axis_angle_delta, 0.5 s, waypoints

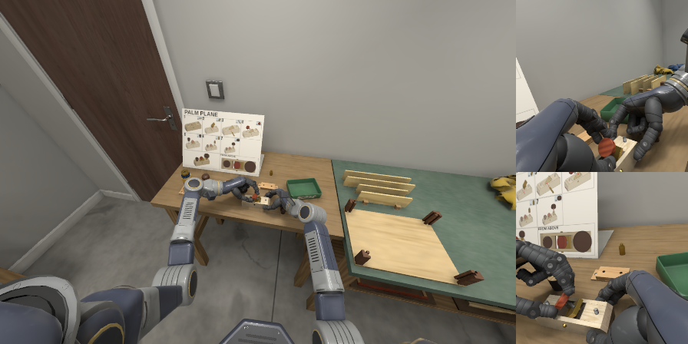R 566 21 22, 7 72 -69, 100 -8 1, 32, tips 16 25 124, 24 72 126, 7 73 125, -10 43 56, -22 41 51. L 570 78 58, -5 -71 -71, -71 52 -48, 23, tips 15 -28 124, 24 -66 126, 7 -66 125, -9 -41 57, -22 -41 51. Base. Head 6 43. Camera 116 10 625, 72 8 -68, 11 -99 0

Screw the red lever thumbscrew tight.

right position: -0.1 -0.1 -0.2; rotation: -0.33 0.74 0.58 0.2; gripper: 1.7; thumb: 0.3 3.2 -1.3; index: -0.3 -1.8 -0.5; middle: -0.1 -1.4 -0.4; ring: 0.0 0.0 0.0; little: 0.1 0.0 0.1
left position: 0.0 -0.2 0.0; rotation: 0.04 0.70 0.71 51.1; gripper: 2.4; thumb: 0.0 0.1 0.0; index: 0.0 -0.2 0.0; middle: 0.0 -0.1 0.0; ring: 0.0 0.0 0.2; little: 0.1 0.0 0.2
base: 0.0 0.0 0.0
head: -0.1 0.0
